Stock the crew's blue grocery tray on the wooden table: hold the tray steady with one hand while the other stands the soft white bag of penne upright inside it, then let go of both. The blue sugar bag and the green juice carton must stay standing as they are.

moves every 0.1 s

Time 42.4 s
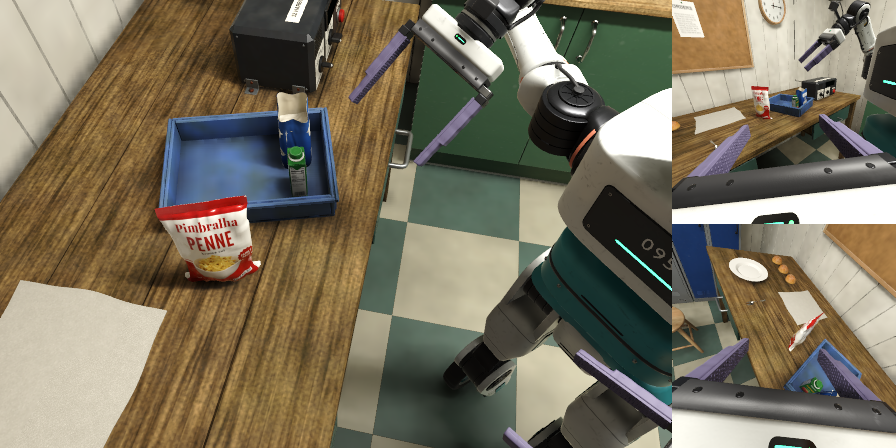C555 R517641391435565459433477571128e578640478 L563663301436516575575491566128e660704251

hold
R492501499499502500500
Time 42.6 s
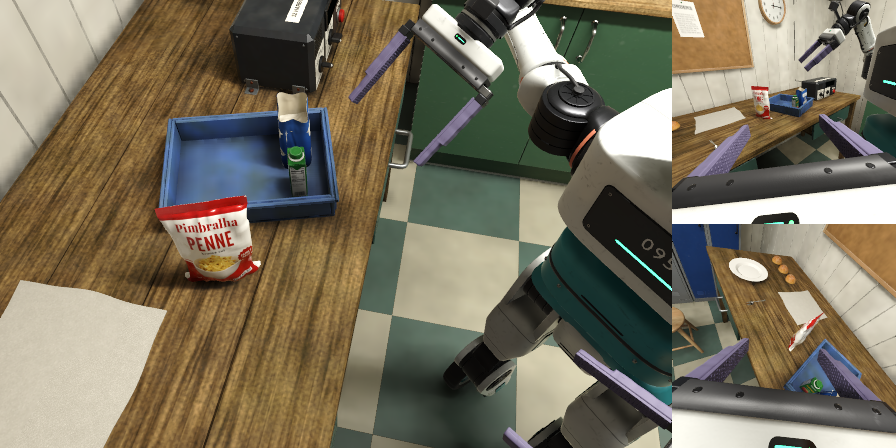C555 R517641391435565459433477571128e578640478 L563663301436516575575491566128e660704251

R480502498498504500500
R466505496497507500500
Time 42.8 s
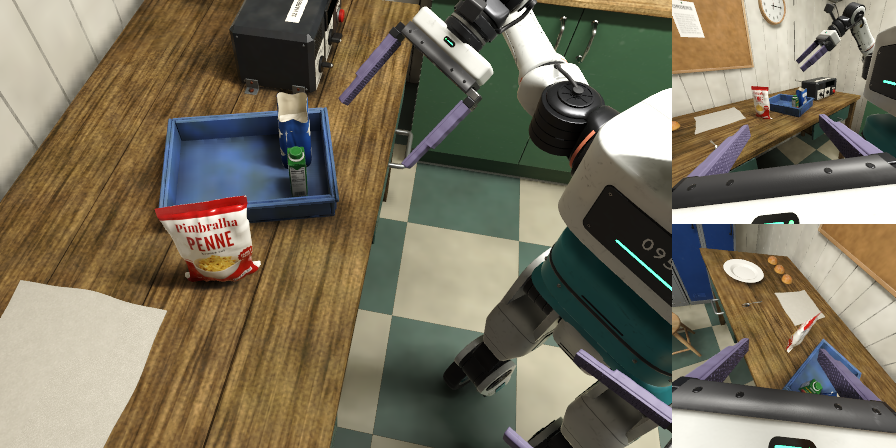C555 R511642390434564461436479574128e576639478 L563663301436516575575492566128e660704251

R455507494495511500500
R450510493494513500500
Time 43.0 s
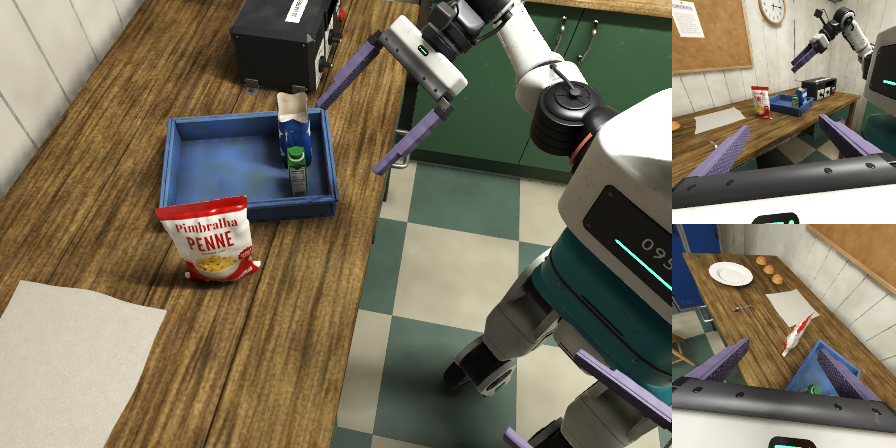C555 R501644389431563465443482580128e571636477 L563663301436516575575492566128e660704251

R449512493494514501500
R451517492493515501500
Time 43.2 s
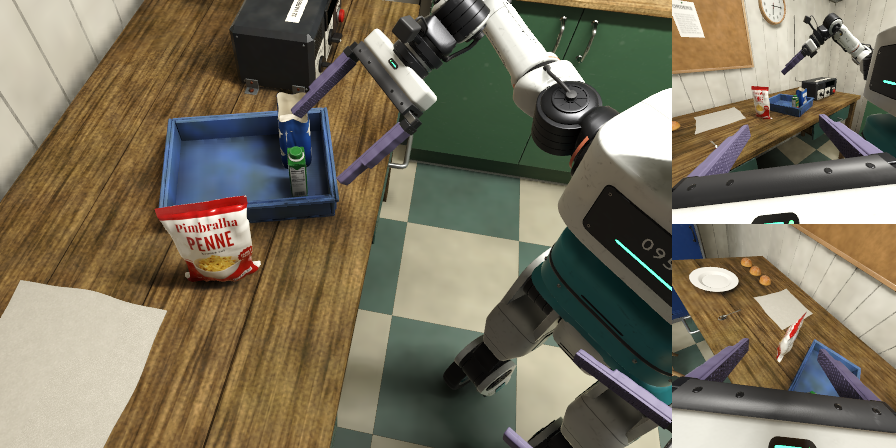C555 R490647388427561469452486586128e563635474 L563663301436516575575492566128e660704251

R453522491492516501500
R458527490493516501500
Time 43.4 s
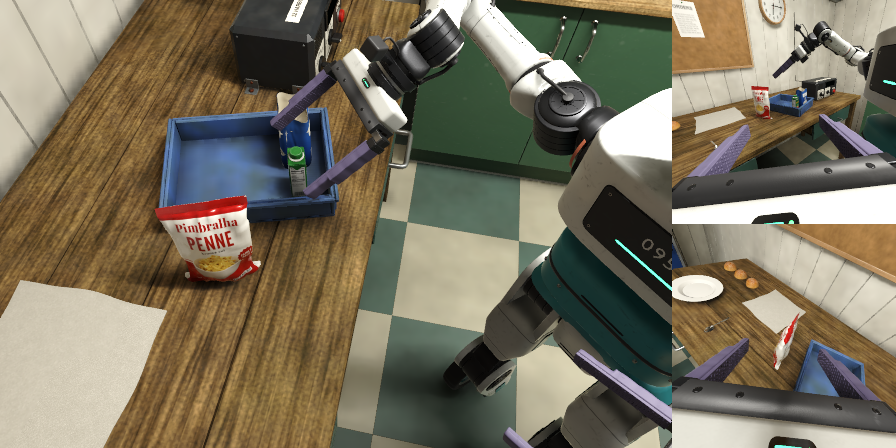C555 R482651386425560473460490591128e555636471 L563663301436516575575492566128e660704251

R464532489493516501500
R472531490493515501500
